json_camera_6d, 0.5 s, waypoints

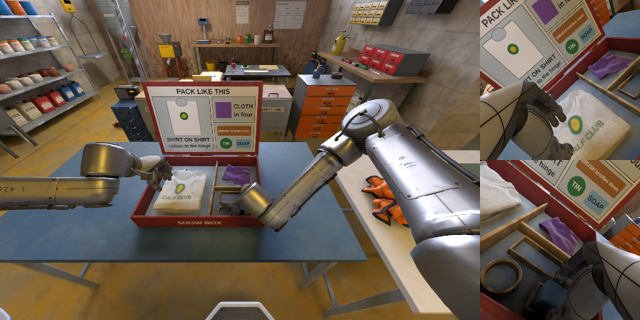R 25 189 674, 0 74 67, 1 -67 74, 32, tips 13 17 134, 25 64 136, 7 65 136, -12 67 131. L -281 83 588, -1 74 67, -17 66 -73, 35, tips 14 -25 134, 24 -76 135, 6 -77 136, -12 -77 131. Base. Head 0 42. Camera 650, 0 -74 -67
{"right": {"position": [0.025, 0.189, 0.674], "rotation": [-1.000, -0.004, 0.004, 0.005, -0.671, 0.742], "gripper": 0.032, "thumb": [0.013, 0.017, 0.134], "index": [0.025, 0.064, 0.136], "middle": [0.007, 0.065, 0.136], "ring": [-0.012, 0.067, 0.131]}, "left": {"position": [-0.281, 0.083, 0.588], "rotation": [0.985, 0.122, -0.125, -0.175, 0.661, -0.729], "gripper": 0.035, "thumb": [0.014, -0.025, 0.134], "index": [0.024, -0.076, 0.135], "middle": [0.006, -0.077, 0.136], "ring": [-0.012, -0.077, 0.131]}, "base": [0.000, 0.000, 0.000], "head": [-0.002, 0.733]}

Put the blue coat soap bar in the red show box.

{"right": {"position": [0.026, 0.188, 0.674], "rotation": [-1.000, -0.005, 0.004, 0.006, -0.667, 0.745], "gripper": 0.051, "thumb": [0.012, 0.010, 0.134], "index": [0.025, 0.079, 0.136], "middle": [0.007, 0.080, 0.136], "ring": [-0.012, 0.081, 0.131]}, "left": {"position": [-0.280, 0.082, 0.588], "rotation": [0.985, 0.122, -0.126, -0.175, 0.662, -0.729], "gripper": 0.036, "thumb": [0.014, -0.024, 0.134], "index": [0.024, -0.077, 0.135], "middle": [0.006, -0.077, 0.136], "ring": [-0.012, -0.077, 0.131]}, "base": [0.000, 0.000, 0.000], "head": [-0.002, 0.733]}
